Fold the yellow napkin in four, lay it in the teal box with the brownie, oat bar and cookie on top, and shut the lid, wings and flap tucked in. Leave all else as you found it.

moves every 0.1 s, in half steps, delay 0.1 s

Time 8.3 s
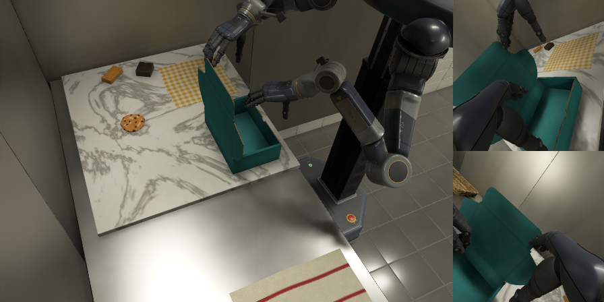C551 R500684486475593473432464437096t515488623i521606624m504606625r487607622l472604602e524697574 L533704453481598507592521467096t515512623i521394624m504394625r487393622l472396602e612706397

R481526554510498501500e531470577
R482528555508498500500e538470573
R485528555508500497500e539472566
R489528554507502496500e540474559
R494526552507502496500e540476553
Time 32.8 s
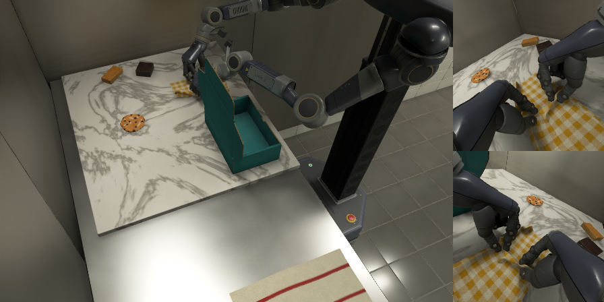C551 R474742533514595472419494441005t515536625i525550626m507563626r490540566l479539559e553698605 L480742517492595530600506507004t514462625i525450626m506437626r490460566l478461559e565699445

Rt500507500m499494500 Lt501492499m500507499
Rt500509499m499494499 Lt501496499m500507499
Rt500505498m500493499 Lm499507499
Rt501504498m500493499 Lm499508499
hold
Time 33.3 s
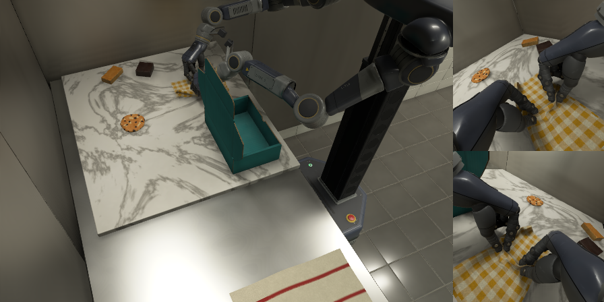C551 R474742533514595472419494441001t514538626i524549625m507559626r490540566l479539559e553698605 L480742517492595531600506507002t514462626i525450626m507441627r490460566l478461559e565699445

Rm499494500 Lm500508499
Rt501504499m499493499 Lm500509499
Rm499493499
Rm499492499 L507514498m499510498
Lt501492498i498504499m499507497
R504508504m499492499 L508514500t502486495i497507497m498509495r500500498l501500499
Rt501508498i499497499m499495498 Lt502480493i497509496m498511494r500500497l501500497
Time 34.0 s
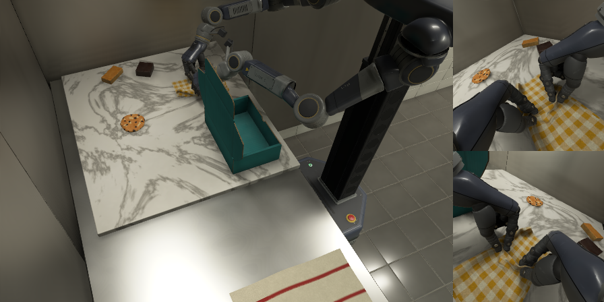C551 R474742533514595472419494441000t514536625i524549625m507554627r490540566l479539559e553698605 L480742517492595531600506507000t514462626i525450626m508445628r490460566l478461559e565699445

Rt502514496i498495498m499493496r500501498l500500499 L508512497i497510496
R504508504t502519494i497492497m499491495r500500497l501500497 Lr500500497
Rt502519493m499490495 Lr500500497l500500498
Ri497490496r500500497 Ll500500498
R504508501r500500497l500500498 Lr500500497l500499498
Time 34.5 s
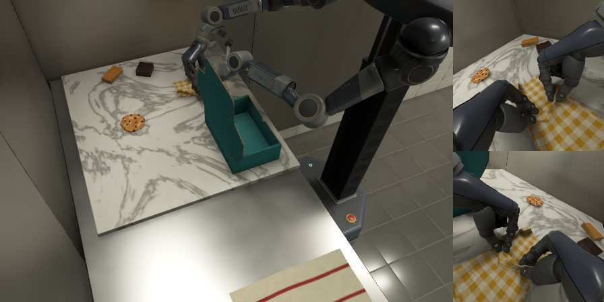C551 R474742533514595472420495441000t514538625i524550626m507553626r490540563l479539557e553698605 L480742517492595531600506507000t514460625i526450626m507445627r490460562l479460556e565699445

Rl500500498 Ll500499498
Rr500500497l500500498 Lr500499497l500499498
Rl500501498 Ll500499498
Rr500501497l500501498 Ll500499498
Rl500501498 Lr499499498
Rl500501498
Rr499501499 Lr500499499
R506498503r499501499l500501499 L504502496r500498499
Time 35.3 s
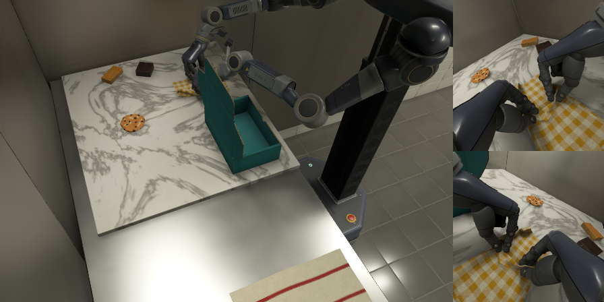C551 R474742533514595472419495441000t514538625i524549625m507553626r491541557l478541552e553698605 L480742517492595531600506507000t514460625i526450626m507446627r490459556l478458551e565699445

R504482504r499501499 L506486494
R503468503r500501499 L506472494500500497500
R503460503501500499500r500502499 L504462496500498497500
R503468503 L504470496
R503484503500500500500
